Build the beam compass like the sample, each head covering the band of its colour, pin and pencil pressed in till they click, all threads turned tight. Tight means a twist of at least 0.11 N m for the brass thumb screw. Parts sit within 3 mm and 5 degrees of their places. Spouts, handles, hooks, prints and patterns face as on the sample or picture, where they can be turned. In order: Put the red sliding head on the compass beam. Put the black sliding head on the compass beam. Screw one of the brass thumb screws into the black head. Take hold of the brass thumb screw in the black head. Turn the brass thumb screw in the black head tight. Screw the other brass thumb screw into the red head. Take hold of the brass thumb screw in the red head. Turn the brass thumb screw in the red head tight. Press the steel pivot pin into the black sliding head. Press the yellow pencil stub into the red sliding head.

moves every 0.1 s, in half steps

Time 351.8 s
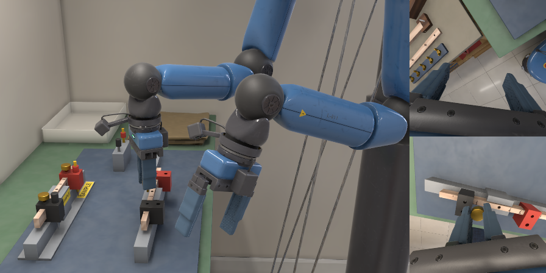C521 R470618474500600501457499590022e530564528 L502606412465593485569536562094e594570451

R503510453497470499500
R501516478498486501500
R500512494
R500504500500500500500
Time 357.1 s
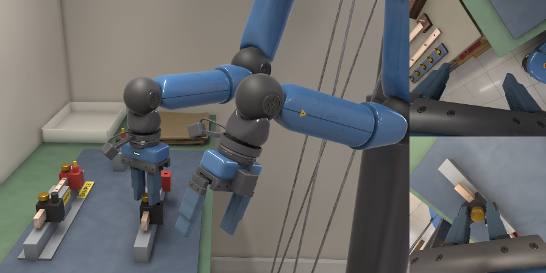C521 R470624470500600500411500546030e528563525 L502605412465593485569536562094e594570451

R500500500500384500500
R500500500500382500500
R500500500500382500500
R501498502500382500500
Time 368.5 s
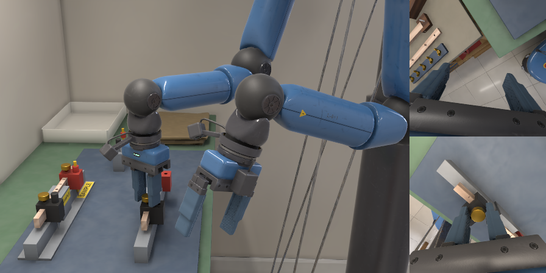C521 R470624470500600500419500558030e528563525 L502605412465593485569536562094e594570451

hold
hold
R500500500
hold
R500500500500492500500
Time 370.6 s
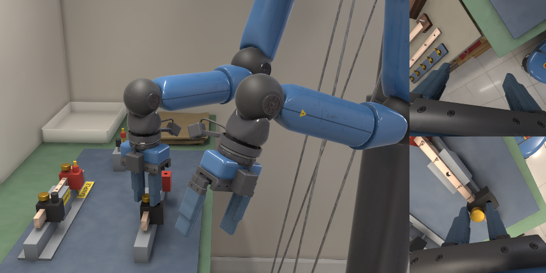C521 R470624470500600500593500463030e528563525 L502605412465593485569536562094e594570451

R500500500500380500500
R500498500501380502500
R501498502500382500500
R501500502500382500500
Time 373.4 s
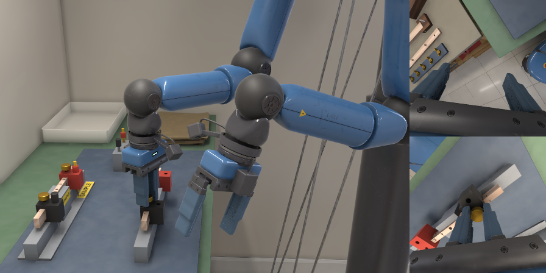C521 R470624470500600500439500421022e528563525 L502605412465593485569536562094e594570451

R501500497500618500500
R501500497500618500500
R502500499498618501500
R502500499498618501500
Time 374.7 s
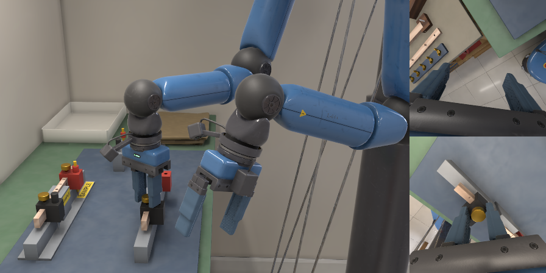C521 R470625469500600500419500558030e528563524 L502605412465593485569536562094e594570451

hold
R500498500500452500500
R500498500500404500500
R500500500500386500500
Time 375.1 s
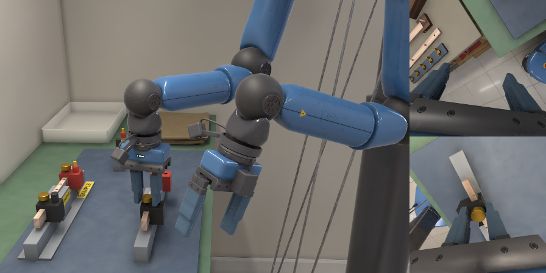C521 R470624469500600500401500516030e528563524 L502605412465593485569536562094e594570451

R500500500500386500500
R500500500500384500500
R500500500500384500500
R501500502500386500500
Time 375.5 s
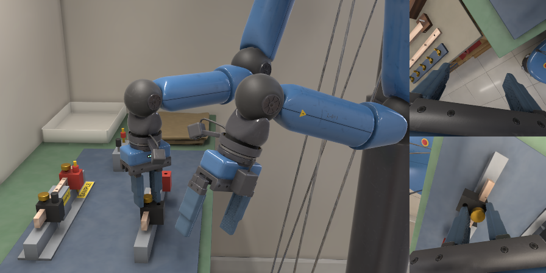C521 R470625469500600500424500434030e528563524 L502605412465593485569536562094e594570451

R501498502500386500500
R500498500500384500500
R500500500500384500500
R500500500502384499500
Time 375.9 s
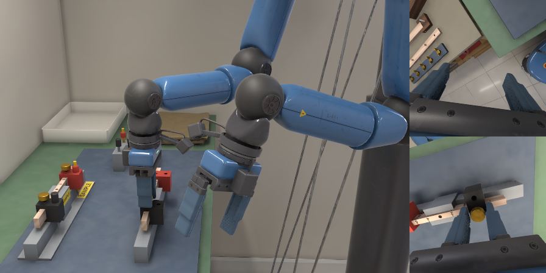C521 R470624470500600500502500400030e528563525 L502605412465593485569536562094e594570451

R501500502502386499500
R500500500500386500500
R500500500500386500500
R500500500500386500500
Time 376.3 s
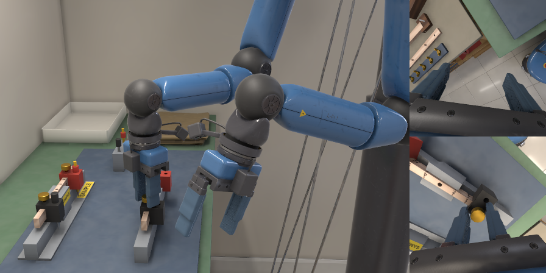C521 R470625470500600500577500437030e528563525 L502605412465593485569536562094e594570451

R502498499500386500500
R500498500500384500500
R501500502500384500500
R501500502500386500500
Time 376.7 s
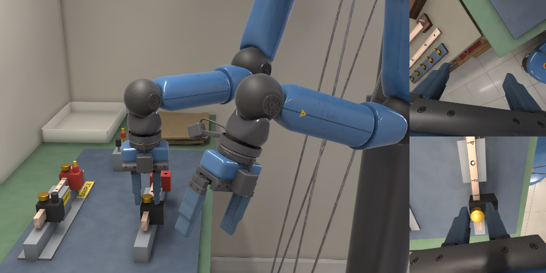C521 R470625470500600500598500519030e528563525 L502605412465593485569536562094e594570451

R500500500500386500500
R500500500500384500500
R500500500500392500470
R500498500501434502500
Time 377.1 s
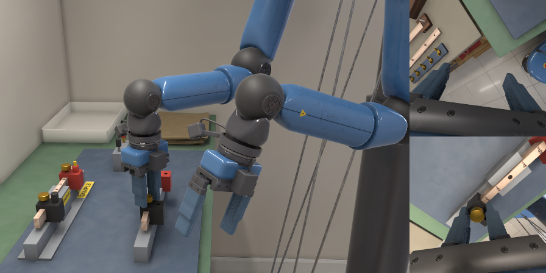C521 R470625470500600500555500584030e528563525 L502605412465593485569536562094e594570451

R500498500501476502500
R502500499500496500500
hold
hold
hold
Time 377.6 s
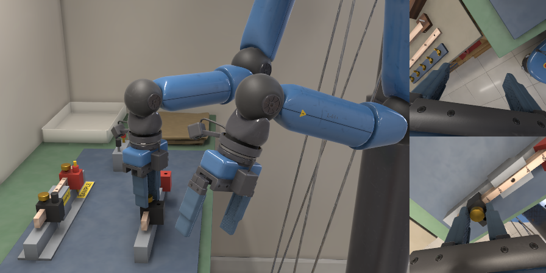C521 R470625470500600500551500586029e528563525 L502605412465593485569536562094e594570451

hold
hold
hold
R500500500500508500500
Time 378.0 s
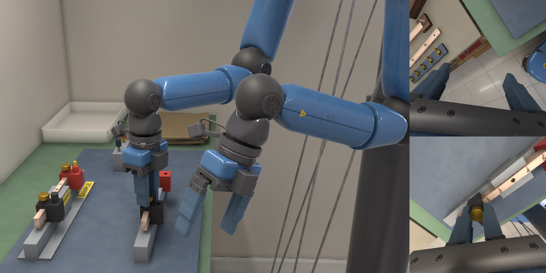C521 R470625470500600500552500585022e528563525 L502605412465593485569536562094e594570451

R500500500500548500500
R500500500500592500500
R500500500500612500500
R501500502500614500500
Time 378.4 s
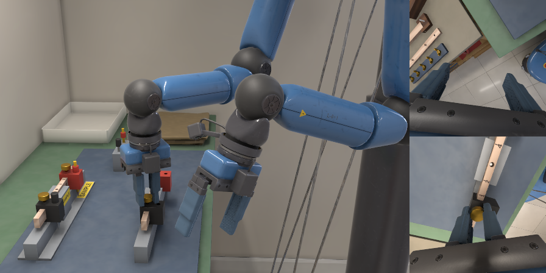C521 R470625470500600500594500534022e528563525 L502606412465593485569536562094e594570451

R501500502500614500500
R503500501500616500500
R502500499500616500500
R502500499500616500500
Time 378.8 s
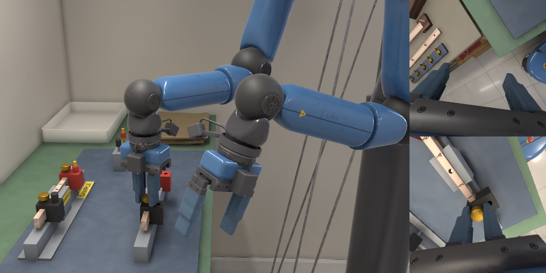C521 R470625470500600500587500450022e528563525 L502606412465593485569536562094e594570451

R502500499500614500500
R503500501499614498500
R503500501499616498500
R502500499500616500500
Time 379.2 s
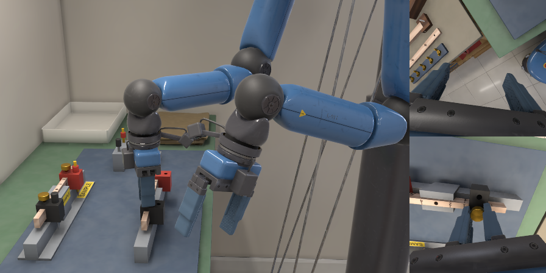C521 R470625470500600500517500402022e528563525 L502606412465593485569536562094e594570451

R502500499500616500500
R504500499499614498500
R504500499499614498500
R504500499499614498500
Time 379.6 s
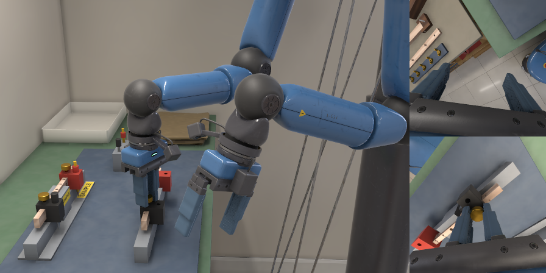C521 R470625470500600500436500423022e528563525 L502605412465593485569536562094e594570451

R504500499500614500500
R504500499500616500500
R504500499499616498500
R501500497497614499500
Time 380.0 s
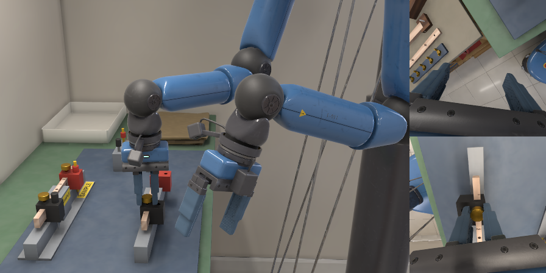C521 R470625470500600500400500499022e528563525 L502605412465593485569536562094e594570451

R501500497499616498500
R504500499499608498510
R502500499500568500508
R502500499500524500500
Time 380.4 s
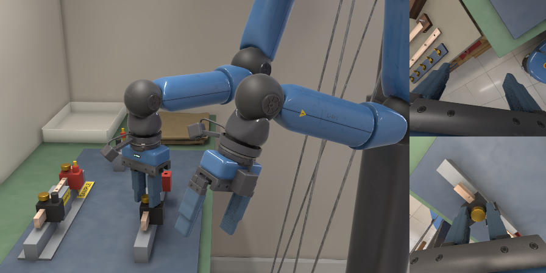C521 R470625470500600501418499558031e528563525 L502606412465593485569536562094e594570451

hold
hold
hold
hold
R500482500
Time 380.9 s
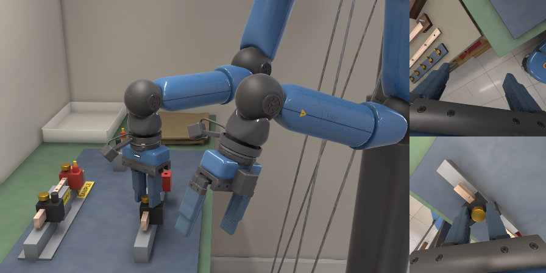C521 R470624470500600500419500558030e528563525 L502605412465593485569536562094e594570451

R500466506500496500508
R498470539500474500500
R495482573500450500500
R496492599500434500500
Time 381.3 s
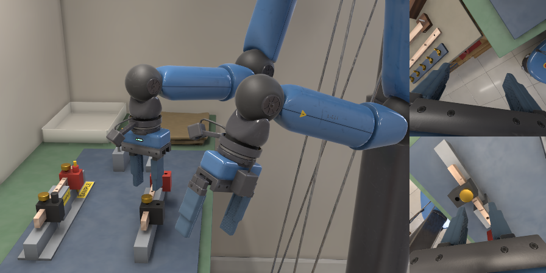C521 R469619480500600500406500535038e531565529 L502606411465593485569536562094e594570451

R493498610500426500500 L501498502
R494502612500424500500
R494502612502424499500
R494502612502422499500
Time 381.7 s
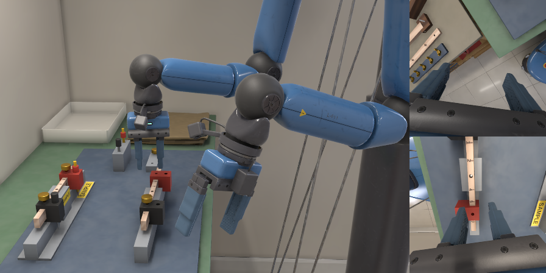C521 R468619505500600499402500479038e538569541 L502605412465593485569536562094e594570451

R493502610502422499500
R494500612503422501500
R492500613501422502500
R492506613500422500500
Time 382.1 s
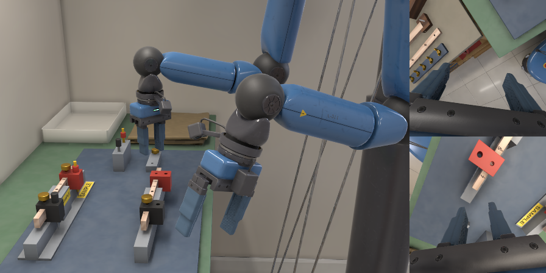C521 R466619530500600499431499428038e543570547 L502605412465593485569536562094e594570451

R492512613502424499500
R493522610503424501500
R494530608503426501500
R494538606502428499500
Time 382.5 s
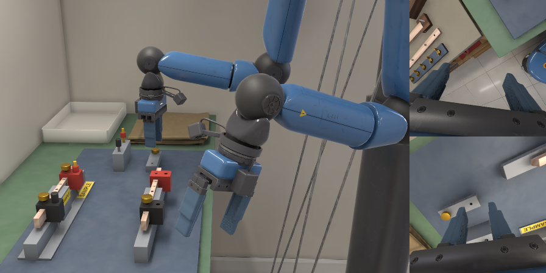C521 R465624554500600499480499402038e545570550 L502605412465593485569536562094e594570451

R492544600502430499500
R492542587503440501500
R493534574503450501500
R497524552503464501500
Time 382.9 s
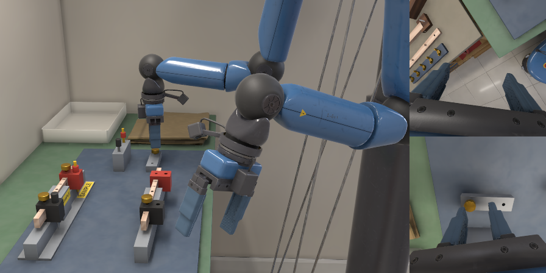C521 R463633572500600499523499403038e541570553 L502605412465593485569536562094e594570451

R498514530502478499500
R498506513
R499500503501498502500
hold
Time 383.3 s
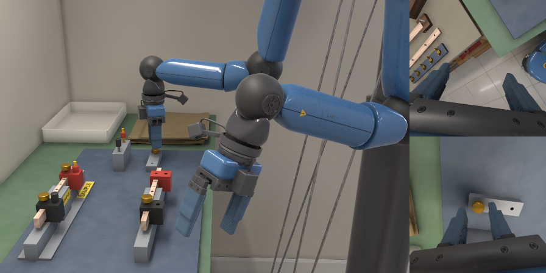C521 R463634574500600500529500404038e540569554 L502605412465593485569536562094e594570451

R500500500500500500500
hold
R500502500
R500512500
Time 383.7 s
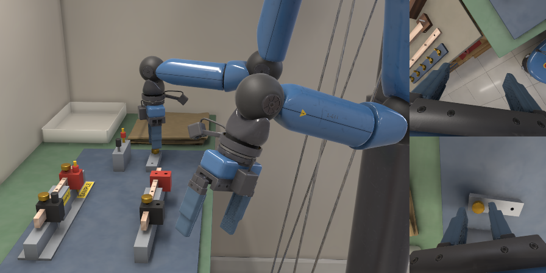C521 R463635574500600500529500404038e540569554 L502605412465593485569536562094e594570451

R499524498
R499530498
R500526500
R500514500
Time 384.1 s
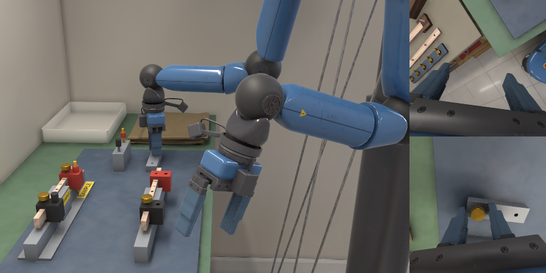C521 R463641574500600500529500404038e539569554 L502605412465593485569536562094e594570451

hold
hold
R500500500500500500462
hold
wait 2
